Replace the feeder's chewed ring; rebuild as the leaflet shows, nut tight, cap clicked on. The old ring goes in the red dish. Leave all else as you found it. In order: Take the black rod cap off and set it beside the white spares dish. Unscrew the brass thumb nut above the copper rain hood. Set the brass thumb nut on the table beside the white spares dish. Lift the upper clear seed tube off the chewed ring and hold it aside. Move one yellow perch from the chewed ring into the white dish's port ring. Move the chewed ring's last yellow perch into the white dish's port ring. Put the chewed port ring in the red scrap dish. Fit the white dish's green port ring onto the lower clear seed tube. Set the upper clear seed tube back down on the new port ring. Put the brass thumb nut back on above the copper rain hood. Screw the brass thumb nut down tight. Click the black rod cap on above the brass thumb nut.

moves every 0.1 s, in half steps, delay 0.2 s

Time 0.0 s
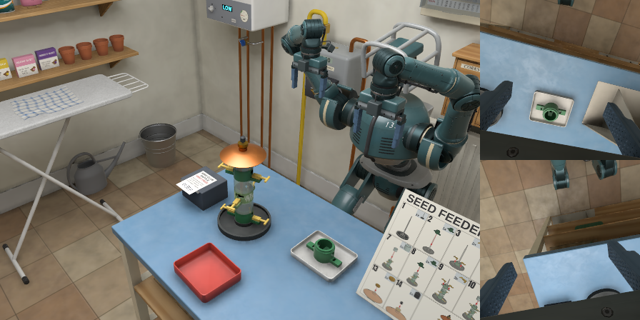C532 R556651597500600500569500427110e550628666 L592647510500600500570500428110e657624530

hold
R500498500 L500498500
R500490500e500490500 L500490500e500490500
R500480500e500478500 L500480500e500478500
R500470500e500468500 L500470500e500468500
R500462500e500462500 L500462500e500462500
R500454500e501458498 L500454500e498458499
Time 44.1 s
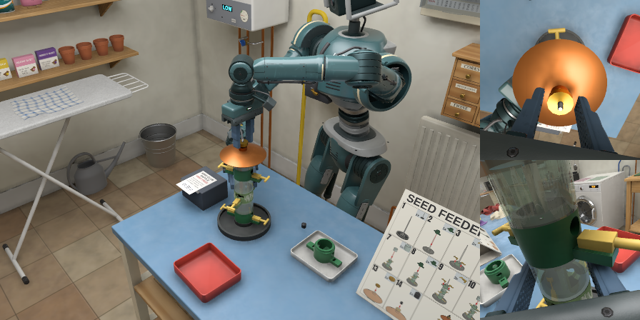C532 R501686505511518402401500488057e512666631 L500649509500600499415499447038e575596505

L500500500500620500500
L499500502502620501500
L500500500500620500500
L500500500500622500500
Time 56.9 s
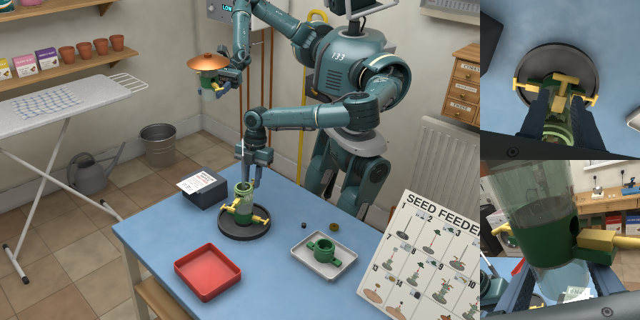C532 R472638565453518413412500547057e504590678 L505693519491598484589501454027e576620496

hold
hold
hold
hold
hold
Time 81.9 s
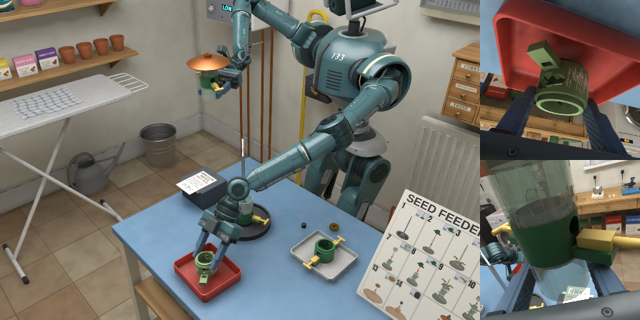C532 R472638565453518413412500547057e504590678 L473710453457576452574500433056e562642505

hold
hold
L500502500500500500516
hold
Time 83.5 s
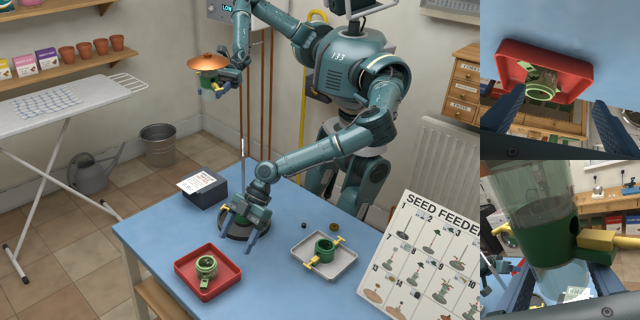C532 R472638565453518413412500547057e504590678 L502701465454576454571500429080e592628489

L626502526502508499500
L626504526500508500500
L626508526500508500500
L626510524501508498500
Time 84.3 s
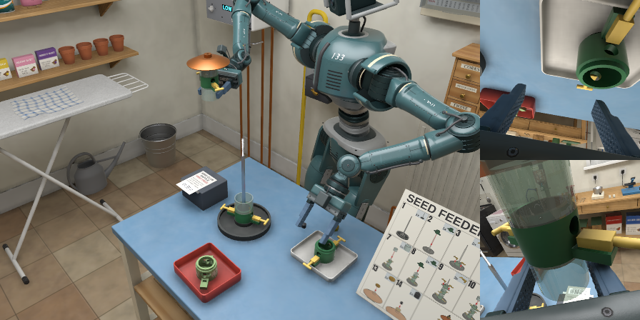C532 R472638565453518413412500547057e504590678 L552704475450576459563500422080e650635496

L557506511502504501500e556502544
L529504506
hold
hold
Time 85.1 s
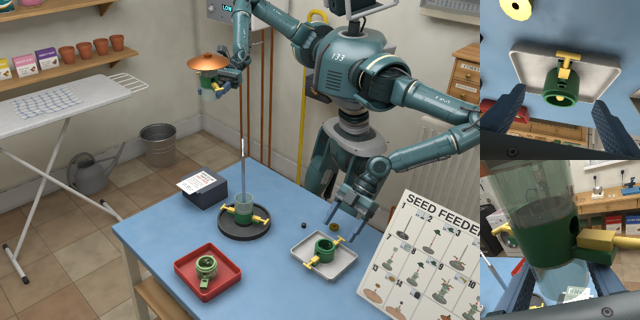C532 R472638565453518413412500547057e504590678 L565706477448576461561501421080e662636505

L460528464500504500500
L467520470
L477514479500502500500
L488508491
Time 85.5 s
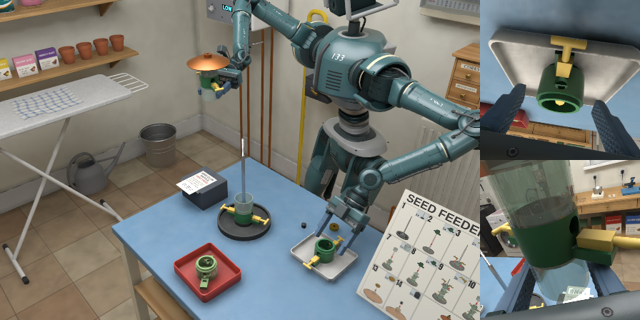C532 R472638565453518413412500547057e504590678 L557712469447576462558500419080e652635497

hold
hold
L500498500500500500470
hold
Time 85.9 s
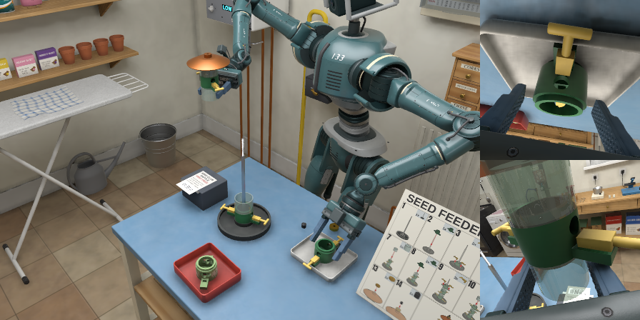C532 R472638565453518413412500547057e504590678 L555713468447576463558500418080e650635496

hold
hold
hold
hold
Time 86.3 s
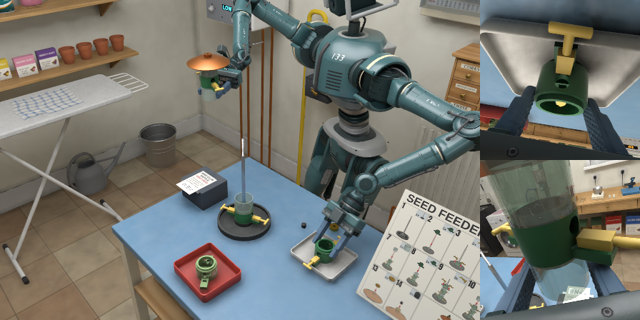C532 R472638565453518413412500547057e504590678 L555713468447576463558500418056e650635496

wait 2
L502486501499500502490
L499466502
L495440505500498500500
L489418511
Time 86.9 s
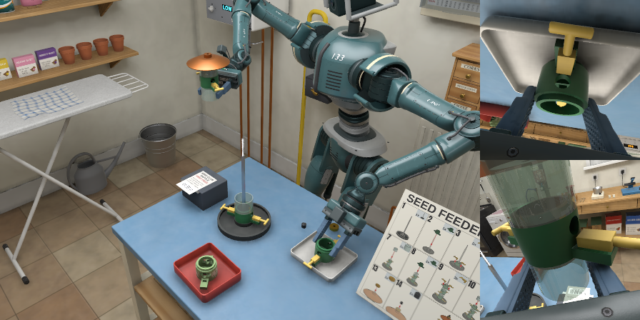C532 R472638565453518413412500547057e504590678 L555709468447576463558501418056e651635497

L473406530500492500500
L458404547500486500500
L446406560500484500500
L441410565500484500500
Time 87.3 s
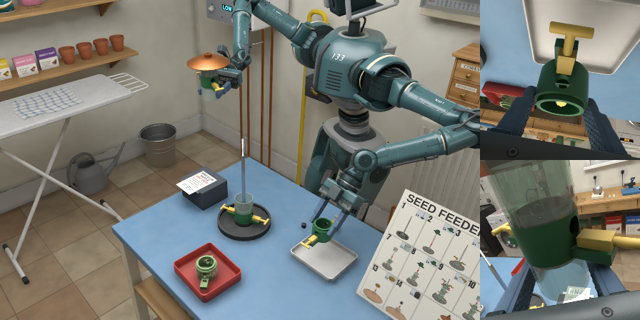C532 R472638565453518413412500547057e504590678 L550691474449576460563501422056e651634497

L440414567500482500500
L442414567500482500500
L442414567500482500500e384460470
L443414565500482500500e379444481
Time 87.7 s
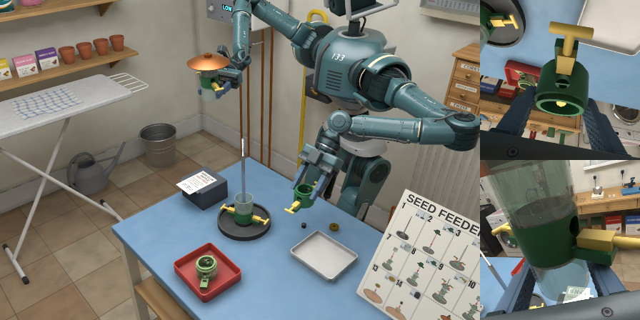C532 R472638565453518414412500548057e504590678 L536669491455576453573501432056e633631489

L444416561500482500500e382440493
L450420553498484499500
L465434536
L479452517500496500500
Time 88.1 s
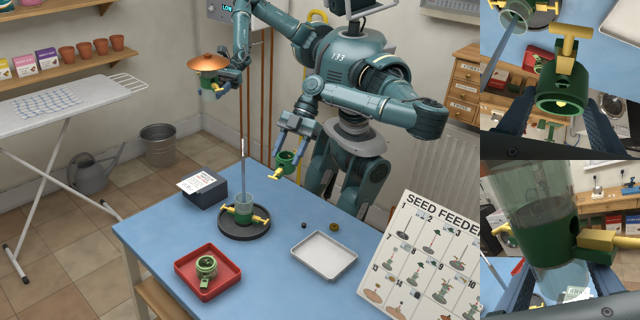C532 R472638565453518414412500548057e504590678 L526654502461576448580501441056e608619487

L491472504
hold
hold
hold
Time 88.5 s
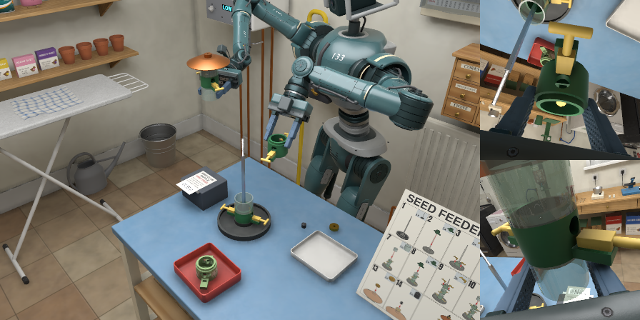C532 R472638565453518413412500547057e504590678 L523647504462576448582501442056e603615488

L498480499
L494458500
L481438501
L466434503
L436452505500502500500
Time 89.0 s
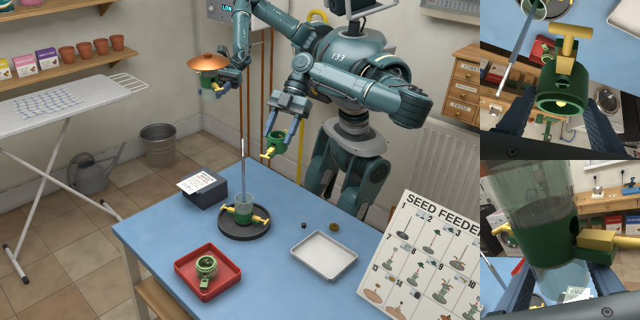C532 R472638565453518413412500547057e504590678 L521639504462576448582501442056e601612489

L414478505500504500500
L412494505
L424502504498504501500
L451512503498504501500
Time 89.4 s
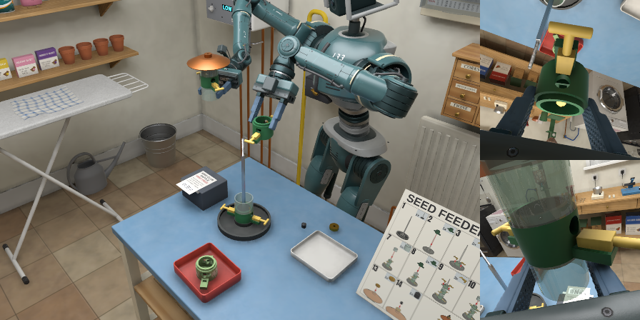C532 R472638565453518414412500548057e504590678 L508633505462577449581501441056e588608494

L476524504
L494526500
L498522499
L500520500e505502497
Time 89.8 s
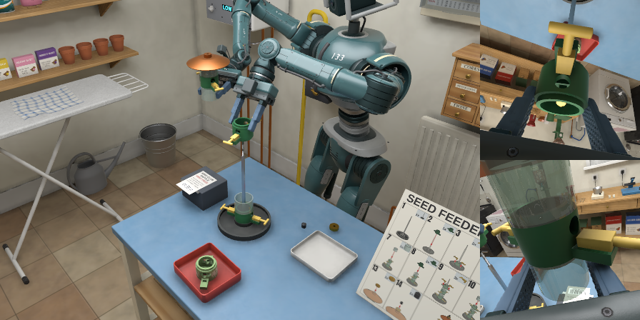C532 R472638565453518413412500547057e504590678 L498636506460576449580501439056e583609495

L501516502
L502512501
hold
hold
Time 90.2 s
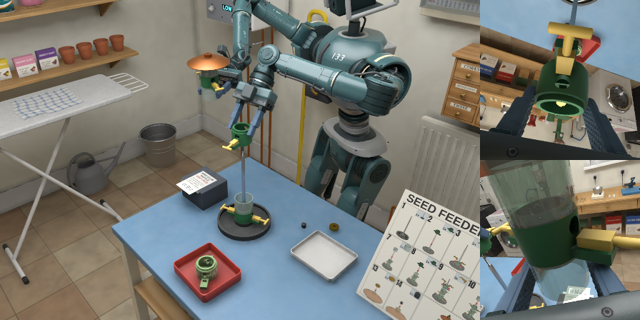C532 R472637565453518413412500547057e504590678 L499639506460576449579501439056e583609495

hold
L500518500
L500538500500500500500
L500550500
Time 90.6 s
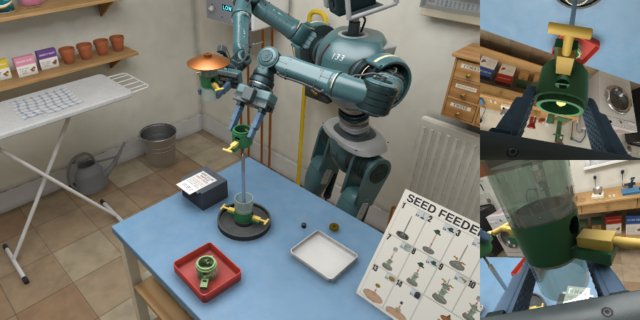C532 R472638565453518413412500547057e504590678 L498640506460576449579501439056e583610495

L500550500
L500554500
L502560499
L500574500
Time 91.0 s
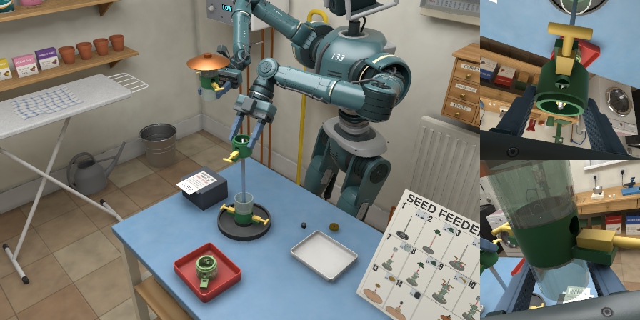C532 R472638565453518413412500547057e504590678 L498651506461576449580501439056e583614494

L500592500
L500602500
L500602500
L499586502
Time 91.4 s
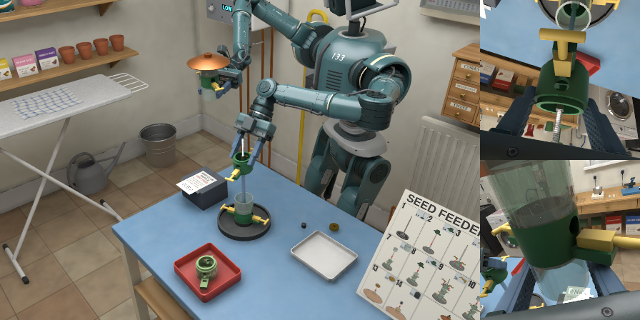C532 R472638565453518413412500547057e504590678 L498668506461576449580501439056e582622493

L501568502e491524502
L502544501e498512499
L502528501e495508503
L501520502
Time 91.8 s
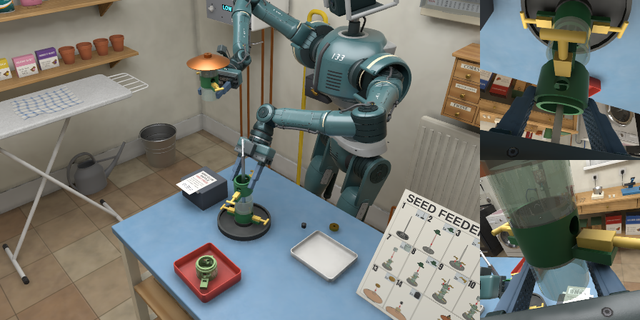C532 R472638565453518413412500547057e504590678 L498685506460576449580501439056e580628493

R500498500 L501516502
hold
hold
hold
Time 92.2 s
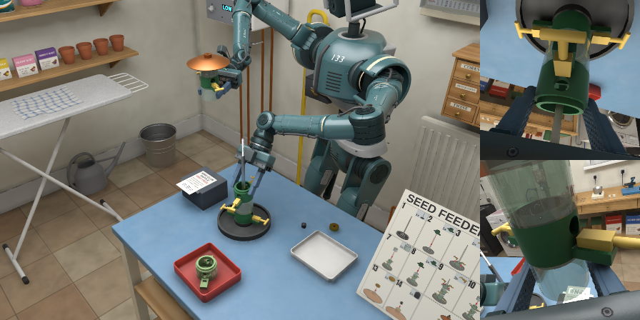C532 R472638565453518413412500547057e504590678 L498688506460576449580501439056e580629493

L500504500
L500500500500500500500
hold
L498500499498500501500
L500500500495500503500
L500502500493500504500
L502504501493500504500
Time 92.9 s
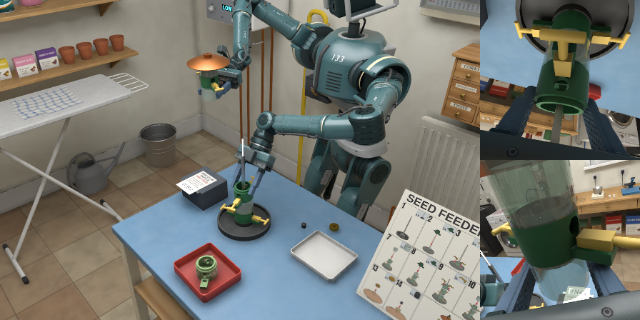C532 R472638565453518413412500547057e504590678 L498689506460575448579500439056e579629493

L501502502493500504500
L501502502
L499504502
hold
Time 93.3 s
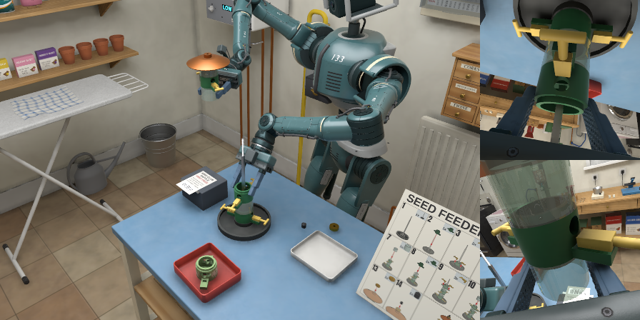C532 R472638565453518413412500547057e504590678 L498689506458571444580500439056e579630493

hold
hold
L502504501500500500524
hold
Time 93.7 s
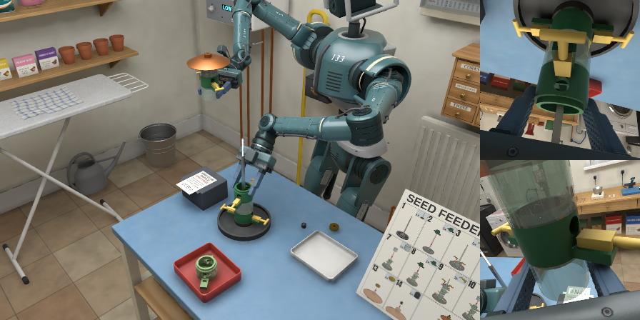C532 R472638565453518413412500547057e504590678 L498689507457571444580500440056e579630494

hold
hold
hold
hold
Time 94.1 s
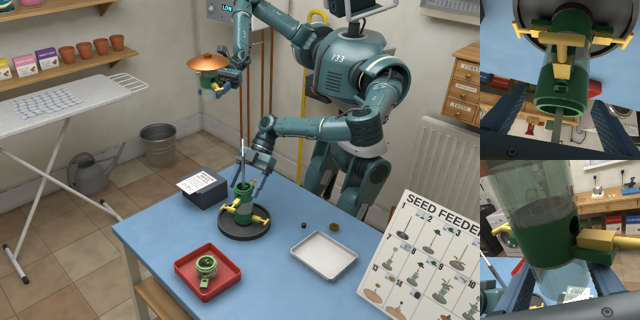C532 R472638565453518413412500547057e504590678 L498690507457571444580500439080e579630494

L508494508
L520484526
R505498491500498500500 L538476542502494499466
R513498477500492500500 L558472547505484497500
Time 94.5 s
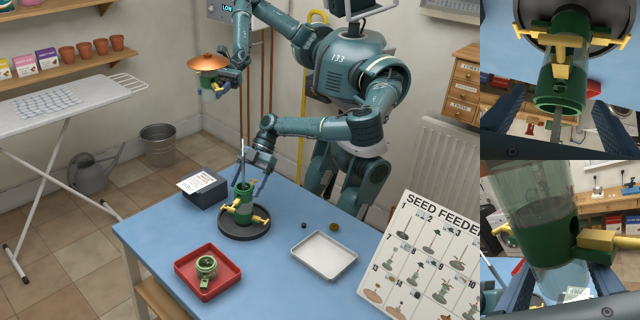C532 R472638565453518413412500547057e504590678 L500688509457571444580500440080e579629493

R520500456500486500500 L577478529510462494500
R529500440498482499500 L593490501519432491500
R535500427498480499500 L601500480527412491500
R539498419499476502500 L601508472531404494500e535500485
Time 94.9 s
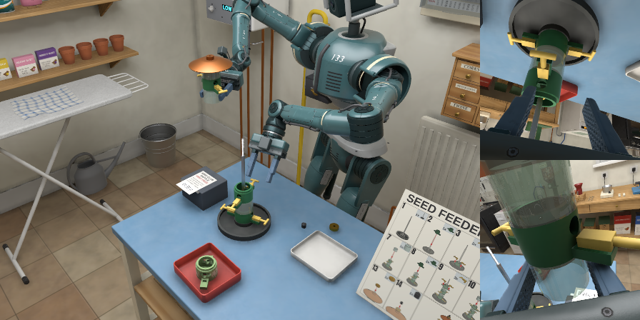C532 R476638556461518410408500539057e503593673 L516684515476577441593501464048e579628493

R542498416499476502500 L597516471534402499500e553492479
R541498418498476499500 L592520473532402505500e568500477
R541498418498476499500 L587526478530402510500e585514476
R541498418500474500500 L582530481527402516500e601520478
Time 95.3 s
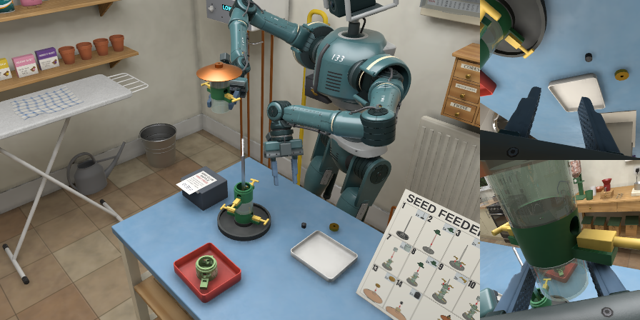C532 R484638538478518404403500523057e500599661 L536687509514590459594501533046e590628489

R541496418500474500500 L576536479523404521500e610518484
R541498420498476499500 L572542480518406524500e620518493
R538498421498476501500 L568544479513406526500
R538498423498478501500 L564546478509406527500
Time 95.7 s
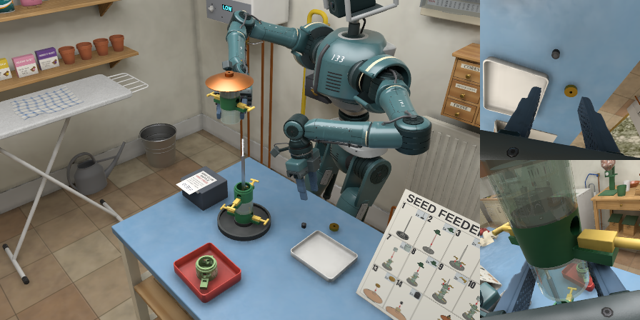C532 R493638521496518402400500504057e498610648 L553695504518598489549501587046e613632486

R532502436498482499500 L554540477505418526500
R525510453498486499500 L540530482501440521500
R514526473498490499500 L524518490499464512500
R505546489 L509506496499484504500
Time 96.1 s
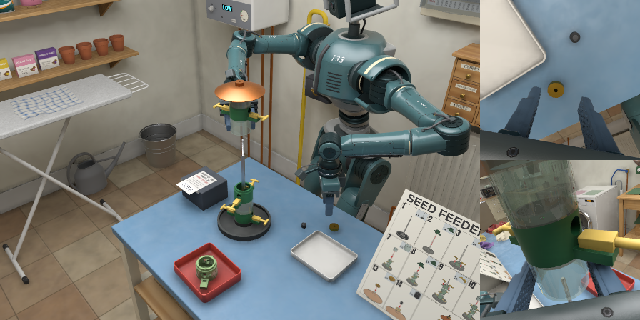C532 R500639507510518402400500490057e500623636 L565703500502600500493500600046e636634490

R499554498
R500552500
R500540500 L500500500
R500528500
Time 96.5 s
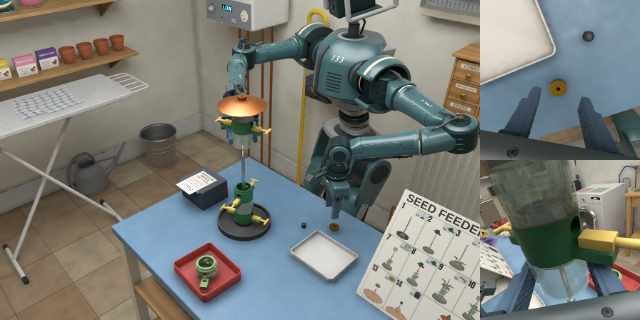C532 R500649505512518402401500488057e501634634 L566704499500600500485500599046e639634491

R500520500
R500516500
R500512500
hold
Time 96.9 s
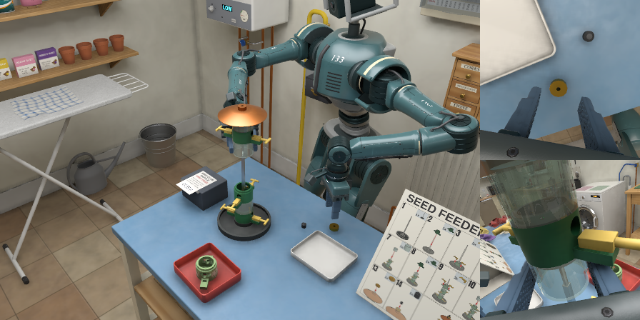C532 R500655505512518402401500488057e501638634 L566704499500600500486500599046e639634491

hold
hold
R499516502 L504516501e498488499
R499536502 L508534502
R500552500 L514550504
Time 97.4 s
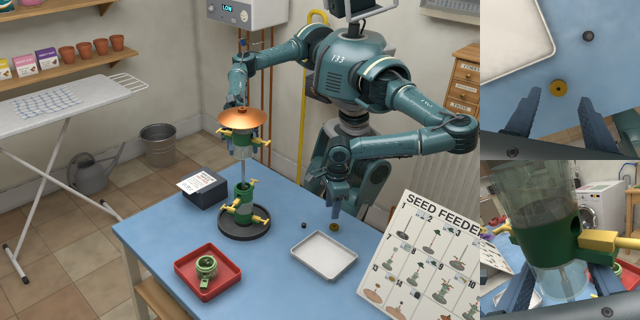C532 R500656505512518402401500488057e501640634 L566705499500600500486500599046e638633491

R501558498 L516558502500502500500
R500556500 L514550502
R502556501 L510540503
R500558500 L504530501
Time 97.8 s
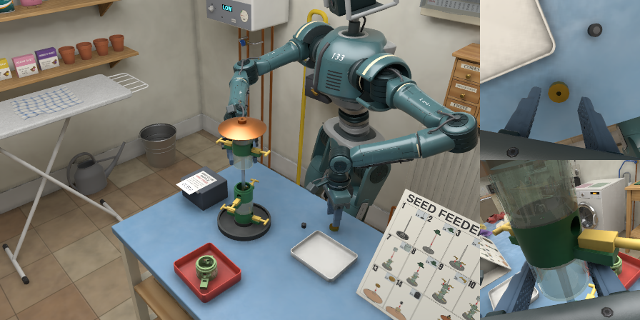C532 R500668505512518402401500488057e504650633 L569717500500600500487500599046e637633490

R500556500 L500524500500500500475
R499548502 L500514500
R500536500
R500520500
